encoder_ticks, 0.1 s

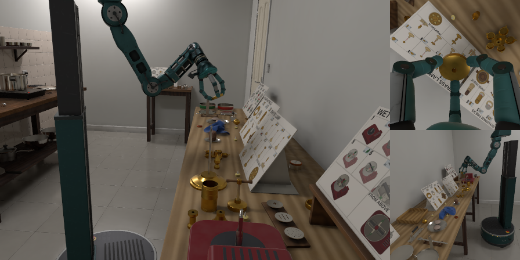R joints 2 22 115 -60 -105 -107, 512 -147 341, 36 -30 -88, 21 95 -24, 47, tips 0 -32 152, 27 15 151, -28 16 151. Torso joints 833. Base. Camera 28 -1378 535, 29 92 -26, 96 -29 4
2067,2293,3357,1363,848,828,47,0,-32,152,27,15,151,-28,16,151,833,0,0,2048

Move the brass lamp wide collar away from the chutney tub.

2066,2297,3359,1361,845,823,33,0,-6,140,0,-1,137,2,-7,133,825,0,0,2048
